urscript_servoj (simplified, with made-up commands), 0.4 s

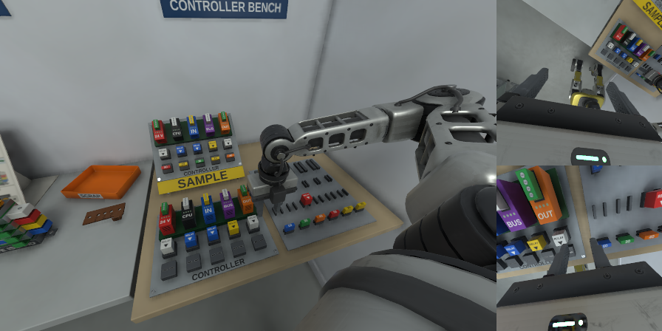R joints 96 73 -109 131 -97 79 76, 324 -272 83, 1 0 -100, -31 -95 0, 40. L joints 158 30 -124 84 -36 105 -136, 365 174 472, 0 0 -100, 0 -100 0, 110. Torso joints 396. Base. Head -36 38. Camera 110 -50 476, 64 -46 -62, -58 -81 0
right: servoj([1.6759, 1.2723, -1.8966, 2.2783, -1.7004, 1.3741, 1.3302])
right: rq_move(163)
left: servoj([2.7633, 0.5161, -2.1568, 1.4611, -0.6207, 1.8394, -2.3784])
left: rq_move(0)
set_torso([0.396])
set_base([0.000, 0.000, 0.0000])
set_head([-0.6229, 0.6706])

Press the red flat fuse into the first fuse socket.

right: servoj([1.6697, 1.6480, -1.8735, 2.3252, -1.7203, 1.4277, 1.0057])
set_base([0.000, 0.000, 0.0001])
